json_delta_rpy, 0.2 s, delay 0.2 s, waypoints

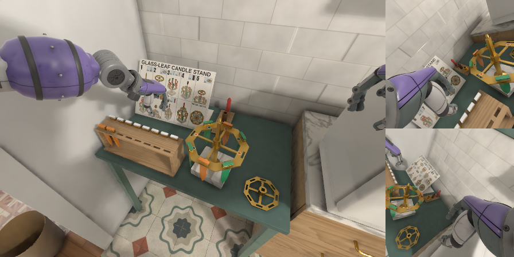R 439 -301 1172, -1 1 -100, 97 25 0, 41, tips 15 19 124, 24 75 125, 6 75 125, -10 40 66. L 577 202 1013, 8 5 -100, -82 57 -4, 27, tips 15 -26 124, 24 -68 126, 7 -68 125, -10 -40 66. Base. Camera 123 11 1400, 70 10 -71, 14 -99 0

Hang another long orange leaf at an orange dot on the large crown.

{"right": {"position": {"x": 0.0, "y": 0.3, "z": 0.6}, "rotation": {"roll": -0.1, "pitch": -0.3, "yaw": 0.0}, "grip": 0.44, "thumb": {"thumb_x": 0.2, "thumb_y": -0.4, "thumb_z": 0.0}, "middle": {"middle_x": 0.0, "middle_y": -0.1, "middle_z": 0.0}, "ring": {"ring_x": 0.0, "ring_y": 0.0, "ring_z": 0.1}}, "left": {"position": {"x": -0.6, "y": 94.9, "z": -28.6}, "rotation": {"roll": -1.2, "pitch": 1.7, "yaw": 8.6}, "thumb": {"thumb_x": 0.2, "thumb_y": 0.4, "thumb_z": 0.0}, "ring": {"ring_x": 0.0, "ring_y": 0.0, "ring_z": 0.1}}, "base": {"forward": 0.0, "left": -0.1, "turn_left": 0.0}}
